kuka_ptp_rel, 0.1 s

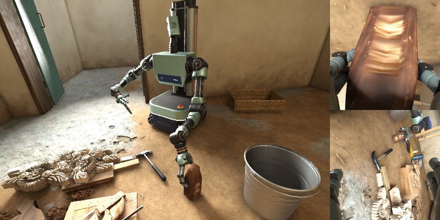R joints -20 62 111 125 -58 -66, 390 -236 258, 19 90 -40, 43 29 86, 126, tips 0 -75 146, 12 74 147, -12 74 147. L joints 25 13 65 -24 -68 -17, 619 475 98, 32 57 -75, -92 36 -12, 77, tips 0 48 146, 12 -45 147, -12 -45 147. Torso joints 26. Camera 1156 739 805, -71 -55 -44, -59 80 -5

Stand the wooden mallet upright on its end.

L: PTP_REL {A1 -0.01, A2 -0.08, A3 -0.37, A4 -0.15, A5 0.33, A6 0.20}
L: GRIP(62.1)
